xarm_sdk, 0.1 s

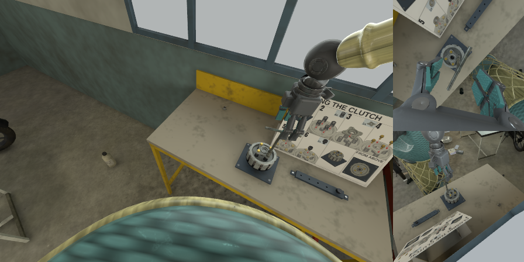R 538 -229 301, 0 -1 -100, -100 1 0, 76. Base. Camera 126 11 728, 63 10 -77, 15 -99 0
arm.set_servo_cartesian([537.8, -229.2, 301.5, -180.0, -0.6, -90.3])
arm.set_gripper_position(575)
base.move(0.0, 0.0, 0.0)

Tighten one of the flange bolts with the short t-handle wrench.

arm.set_servo_cartesian([537.8, -228.7, 301.2, -180.0, -0.6, -63.3])
